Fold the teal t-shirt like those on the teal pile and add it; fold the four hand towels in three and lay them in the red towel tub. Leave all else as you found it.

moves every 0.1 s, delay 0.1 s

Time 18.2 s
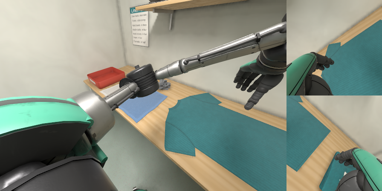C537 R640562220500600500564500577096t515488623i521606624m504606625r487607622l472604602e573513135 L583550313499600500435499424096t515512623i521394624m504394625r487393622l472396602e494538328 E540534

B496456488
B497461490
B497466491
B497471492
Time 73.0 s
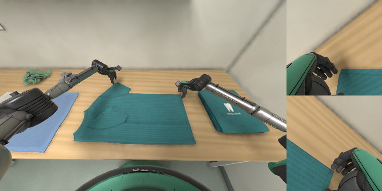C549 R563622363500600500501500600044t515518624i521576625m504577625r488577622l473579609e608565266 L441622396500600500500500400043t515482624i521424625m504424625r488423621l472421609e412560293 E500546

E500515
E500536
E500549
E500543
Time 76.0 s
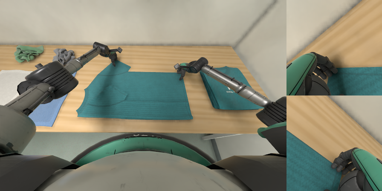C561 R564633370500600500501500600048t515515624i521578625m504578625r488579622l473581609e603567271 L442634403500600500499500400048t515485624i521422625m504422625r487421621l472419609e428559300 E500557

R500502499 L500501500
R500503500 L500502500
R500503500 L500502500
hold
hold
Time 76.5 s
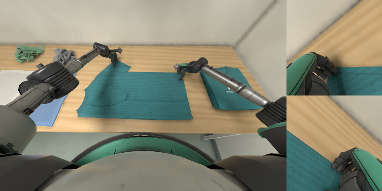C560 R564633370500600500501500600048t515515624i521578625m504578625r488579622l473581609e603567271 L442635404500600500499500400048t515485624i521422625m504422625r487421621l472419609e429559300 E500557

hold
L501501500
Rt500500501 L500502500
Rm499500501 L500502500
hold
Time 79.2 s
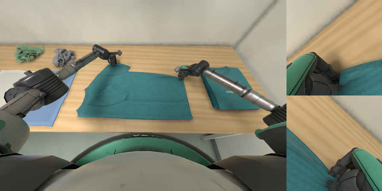C560 R564633365500600501501499600003t515535625i521553626m504552626r487550622l472553610e606566268 L442635398500600500499500400000t514463626i521448626m503449626r487449622l472447609e419562296 E500557

R501503498t500505499m500495499 L499503498t501487496i499506498m501504498
Rt501508498i499494498m500496498 Lt502483494i499509497m501505497
Rt501514496i499492497m501495497 Lt502483494
Rt501517495i499490496m501494497
hold
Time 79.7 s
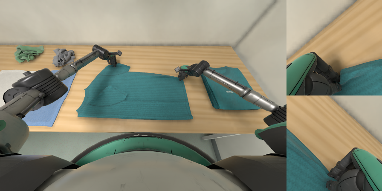C560 R564633364500600501501499600001t515535625i522551626m504550626r487547621l473549610e606566267 L442635398500600501499501400000t515462626i522448626m504449626r487453622l472451609e418562295 E500557

hold
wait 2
R501502498 L499500499
R501500498 L499497499
R500497498 L500494499
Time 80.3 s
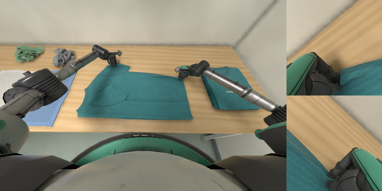C560 R564633364500600501501499600000t515534625i522550625m504549626r487547621l473549610e606566267 L442635397500600500499500400000t515462626i522448626m504449626r487453622l472451609e418562295 E500557

R500494498 L500490498
R500493498 L500488498
R500492498 L499488498
R500492498 L501489498
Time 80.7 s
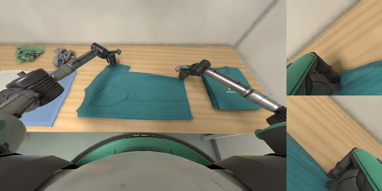C561 R564631363500600500501500600000t515534626i522549625m504549626r487547621l473549610e607565266 L442632397500600500499500400000t515462626i522448626m504449626r487453622l472451609e415561294 E500557

R500492498 L500490498e493494500
R500493499 L500491499
R500495499 L500493499
R500497499
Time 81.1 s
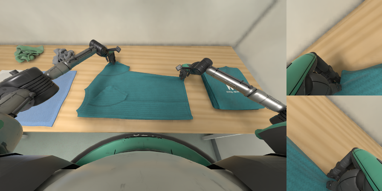C561 R564628362500600500501500600000t515534626i522549625m504549626r487547621l473549610e608564266 L442628396500600500499500400000t515462626i522448626m504449626r487453622l472451609e412560294 E500557

hold
L500499500
hold
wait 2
L500497499
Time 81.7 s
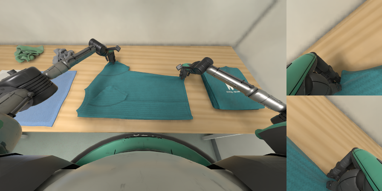C561 R564627362500600500501500600000t515534626i522549625m504549626r487547621l473549610e609564266 L442627396500600500499500400000t515462626i522448626m504449626r487453622l472451609e412559294 E500557

R500499500501499500500 L500492499501500500500
R500497499502499500500 L500484497502500500500
R500495498503500500500 L500478494503500500500
R500495497504500500500 L499474488503500500500
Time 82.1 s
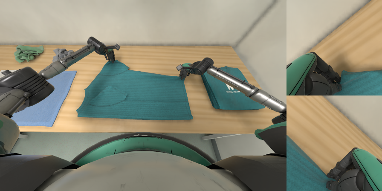C561 R564627362500600502500498600000t515534626i522549625m504549626r487547621l473549610e609564265 L442622395500600502499502400000t515462626i522448626m504449626r487453622l472451609e410559293 E500557

R500495496504500500500 L499473483503500500500
R500495494504500500500 L499475479503500500500
R500495494504500500500 L500478476503500500500
R500496494504500500500 L500481472503500500500
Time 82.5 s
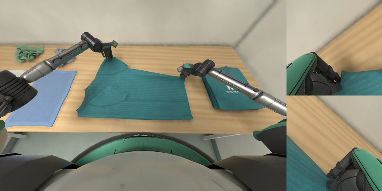C561 R564624360500600509501491600000t514534626i522549625m504549626r487547621l473549610e612563262 L442611387500600508499508400000t515462626i522448626m504449626r487453622l472451609e397556286 E500557

R500497493504500500500 L499483471502500500500e476492481
R500497493504500500500 L499486469502500500500e478491481
R500498493503500500500 L500489468502500500500
R500498493503500500500 L500492467502500500500
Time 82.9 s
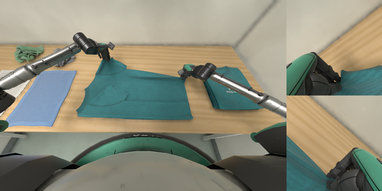C561 R564623358500599514501486599000t514534625i522549625m504549626r487547621l473549610e613562258 L441604374500599512499512401000t515462626i522448626m504449626r487453622l472451609e388553277 E500557

R500499493503500500500 L500494467502500500500
R500499493503500500500 L499496467502500500500
R500500493503500500500 L499499467502500500500
R500501492503500500500 L499501467502500500500
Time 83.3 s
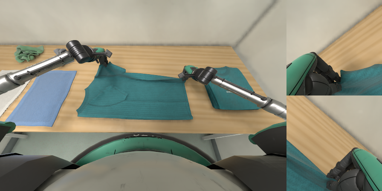C561 R564623355500598518501482598000t514534625i522549625m504549626r487547621l473549610e615561256 L441602362500599515500515401000t515462626i522448626m504449626r487453622l472451609e382552270 E500557

R500500493503500500500e505495494 L500503467502500500500
R499500493503500500500 L500505467502500500500
R500501493504500500500 L500507467502500500500
R500502492504500500500 L499510468502501500500
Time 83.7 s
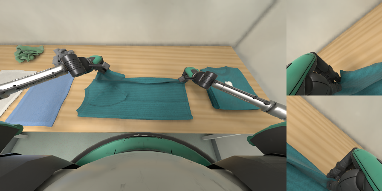C561 R564623353500597522501478597000t514534625i522549625m504549626r487547621l473549610e616560254 L441604348500598519500519402000t515462626i522448626m504449626r487453622l472451609e377549261 E500557

R500502493503500500500 L500512469502501500500
R500502494503500500500 L500515470502500500500
R500503493503499500500 L500517471503500500500
R500504494504500500500 L499520473503500500500
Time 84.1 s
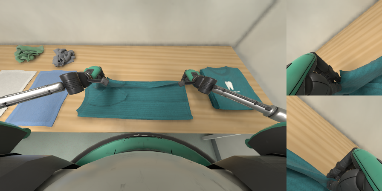C561 R564624350500596528500472596000t514535625i522549625m504549626r487547621l473549610e617559250 L441610334500597523499523403000t515462625i522448626m504449626r487453622l472451609e373545251 E500557

R500505494504500500500 L499522475503500500500
R500505495504500500500 L500525478503500500500
R500504496504500500500 L500527481503500500500
R500505497504500500500 L500527487503500500500
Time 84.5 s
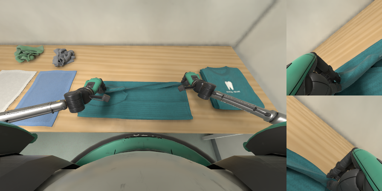C561 R564626348500594534501466594000t514535625i522549625m504549626r487547621l473549610e617560248 L440620325500596528499528404000t515462625i522448626m504449626r487453622l472451609e372546247 E500557

R500505497503500500500 L500524492502500500500
R500503499503500500500 L500518496502500500500e503507503
R500502500 L500511498
L500504500
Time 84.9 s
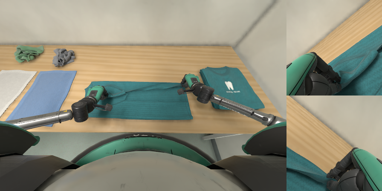C560 R564628347500593538501462593000t514535625i522549625m504549626r487547621l473549610e617562246 L440628323500595531499531405000t515462625i522448626m504449626r487453622l472451609e373550248 E500557

L500502500
hold
hold
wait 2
R500499500498500500500t502514496i498494498m500497498r500503501l499502500 L500499501499500500500t501486495i498506497m500503498r500498500l499498500
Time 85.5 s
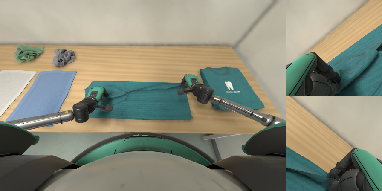C560 R564628347500593537501463593000t514535625i522549625m504549626r487547621l473549610e617562246 L440628323500595531499531405000t515462625i522448626m504449626r487453622l472451609e374550248 E500557

R500499500495500500500t501501498i499508501m499510500r499515502l497512502 L500499501497500500500t501500499i499493501m500491501r499489501l497489502
R501499501492500500500t501485499i500522502m499528502r499524502l497525501 L500499502494500500500t500519500i499477501m500480501r499472501l498476502
R501500502490500500500t501477500i500530500m500527500r499534501l499529500 L500500502492500500500t501526499i500472500m501475500r500470501l501470500
R501499502489500500500t500479500i500525498m501518499r501522499l502519499 L500499502491500500500t500524499m501484499r501481499
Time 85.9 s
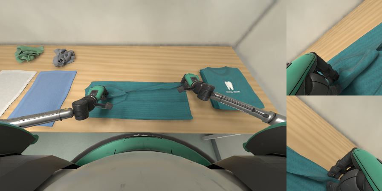C560 R564628347500596528501472596031t515523625i522567628m503572628r486571624l470572611e617560249 L440628323500597524499524403030t515476626i521431628m504431627r486429623l470429611e374549249 E500557

R500498502489500500500m501509498r501511498l501510499 L500499502490500500500t500512499i500488498m500487499r501491499
R500497502489500500500l502505499 L500497503490500500500i500495499r500495499l501495499
R499497503489500500500 L500497503490500500500
R499496503489500500500l501502499 L501496503490500500500
